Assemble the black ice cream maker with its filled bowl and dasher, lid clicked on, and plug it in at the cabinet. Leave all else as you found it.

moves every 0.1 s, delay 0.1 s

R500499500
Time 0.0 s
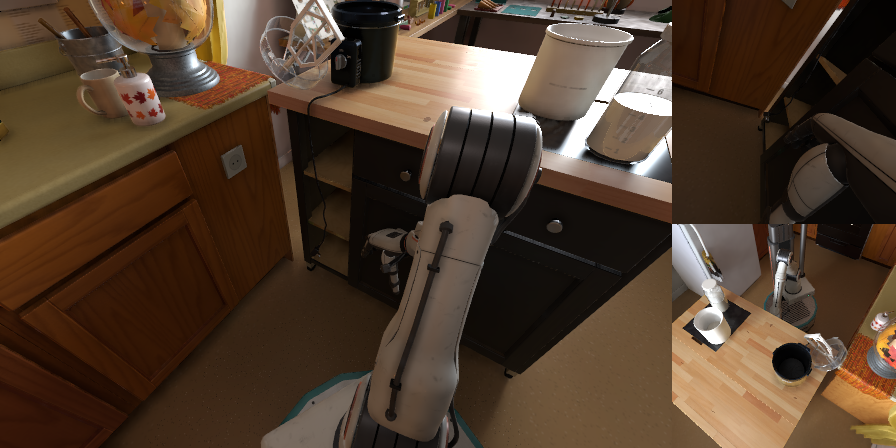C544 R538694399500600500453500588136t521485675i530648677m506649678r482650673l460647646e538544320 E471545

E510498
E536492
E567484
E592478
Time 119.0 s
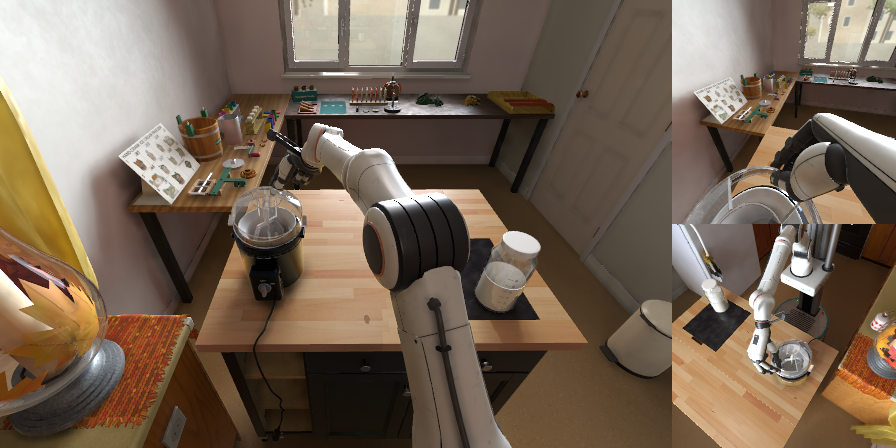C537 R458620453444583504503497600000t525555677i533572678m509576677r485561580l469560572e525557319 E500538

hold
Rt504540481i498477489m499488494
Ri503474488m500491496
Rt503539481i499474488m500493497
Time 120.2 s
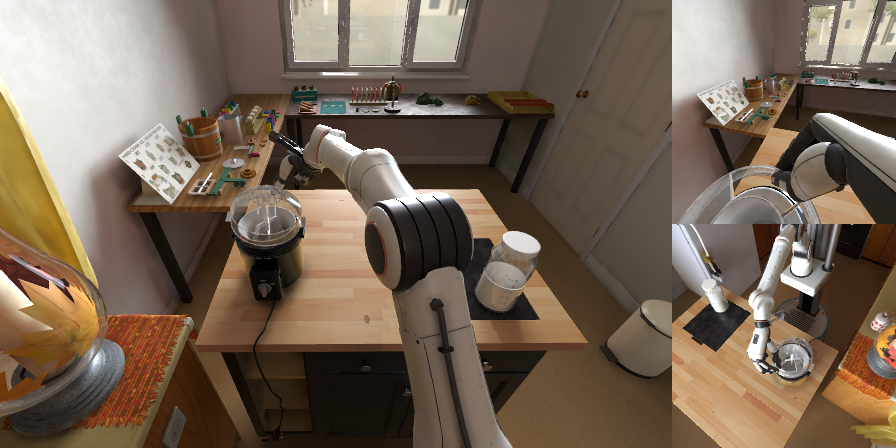C537 R458620453443582504502496600000t522555676i523573678m508575676r485561580l469560572e526556318 E500538

R501497500495503494500t500538482i502475488m499487493
R501499500494504494500i497478490
R501501500493505493500t498539482i495483492m499484491
R501502499493505493500
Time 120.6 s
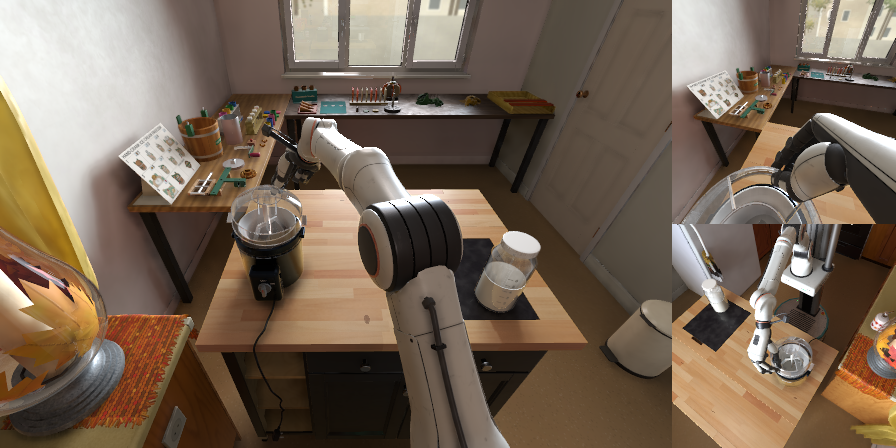C537 R458620453450587500508504600000t524555677i533571678m507575676r485561580l469560572e522560321 E500538

R501502499494504494500
R501502499495503495500t498539482i497480491m500486492
R501501499496502496500
hold
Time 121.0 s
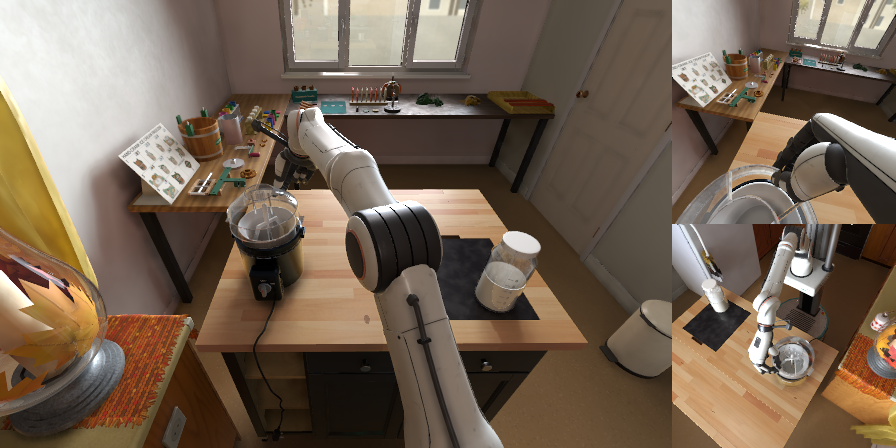C537 R459621453457590496514511598000t524555677i531573678m508574675r485561580l469560572e520564324 E500538

Rt497539482i496482492
hold
hold
R502500501498499501500
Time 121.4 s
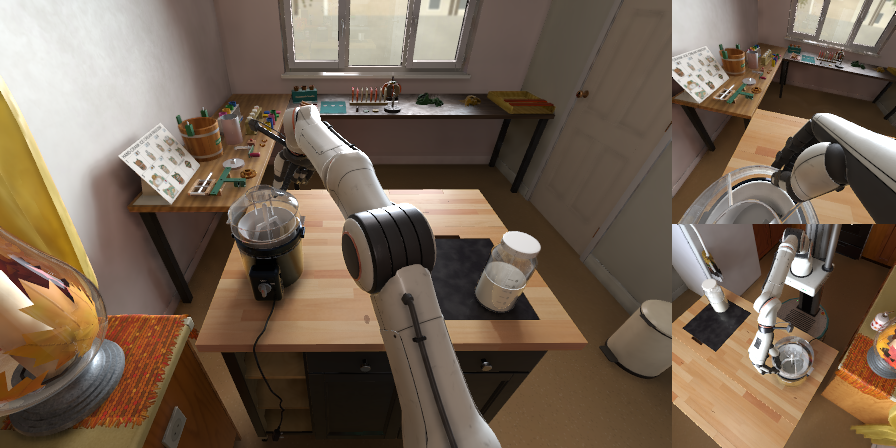C537 R459622453459591495515512598000t524555677i534572678m509575676r485561580l469560572e519565325 E500538

R503503503497498501500
R503505502497499501500
R501504500498499501500
R501504498
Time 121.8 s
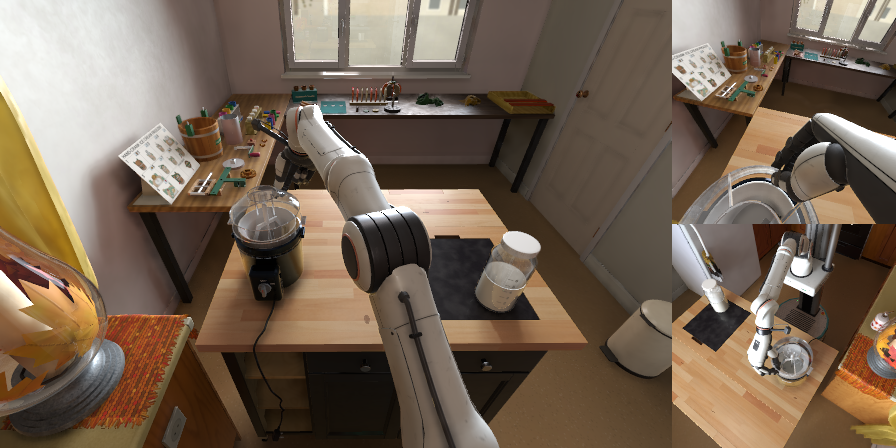C538 R459623454458590492513515598000t524555677i534572678m509575676r485561580l469560572e519568327 E500538

R501506498499500501500t496539482i495483493m498485492
R501506498
R502505499
R502503499
